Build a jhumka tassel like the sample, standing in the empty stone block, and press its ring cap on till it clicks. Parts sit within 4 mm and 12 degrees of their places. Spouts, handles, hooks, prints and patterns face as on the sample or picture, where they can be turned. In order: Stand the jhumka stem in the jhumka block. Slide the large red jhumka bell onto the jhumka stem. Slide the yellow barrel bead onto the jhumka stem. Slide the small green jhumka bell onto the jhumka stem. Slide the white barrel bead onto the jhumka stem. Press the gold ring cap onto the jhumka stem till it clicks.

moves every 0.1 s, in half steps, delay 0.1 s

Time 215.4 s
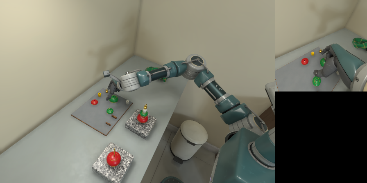C542 R479637396456590500500500600046t515505624i515589626m506543574r490540566l479539559e579585393

R466530547501516502500e463530481
R474534525501508502500e471526484
R483528507501504502500
R491516500
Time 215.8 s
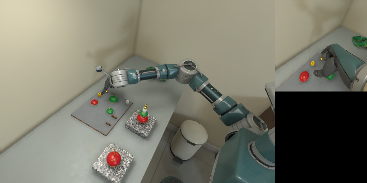C542 R472643406455589505510500599046t515505624i515589626m506543574r490540566l479539559e573590390

R497508497
hold
hold
R501498497
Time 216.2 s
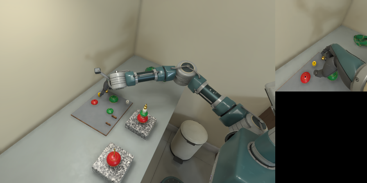C542 R471645406455589505511500599046t515505624i515589626m506543574r490540566l479539559e572591390

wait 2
Rt500506500i500496500
Rt500512500i500490500
Rt500512500i500489500
Rt500511500i500489500
Rt500509500i500490500
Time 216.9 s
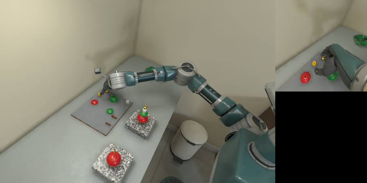C542 R471645406455589505511500599031t515515624i515579626m506543574r490540566l479539559e572591390

Rt500507500i500494500
Rt500501500i500495500
Rt500502500
Rt500502500i500494499m500500499r500500499
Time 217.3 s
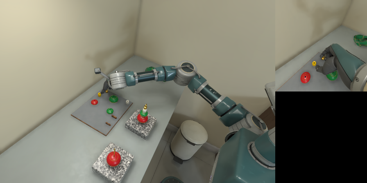C542 R471645406455589505511500599020t515522624i515570626m506543574r490540566l479539559e572591390

Rt500501500i500499500m500501500
Rt500501500
Ri500502500m500500501
R499502498
R495506498
